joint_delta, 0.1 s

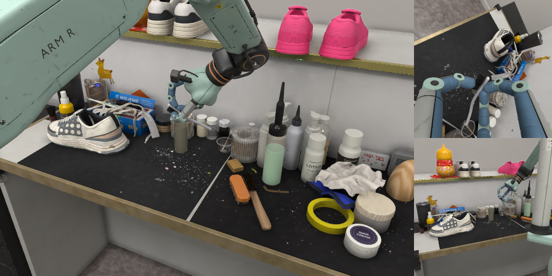R joints -37 54 70 44 68 -57, 348 505 171, -53 48 -70, 41 87 28, 11, tips 0 -23 133, 6 6 133, -6 6 133. Torso joints 286. Camera 164 -267 548, 29 82 -50, 95 -33 1

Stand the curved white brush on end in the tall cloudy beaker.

R508504499573514531489t500508496i493494494m507493494
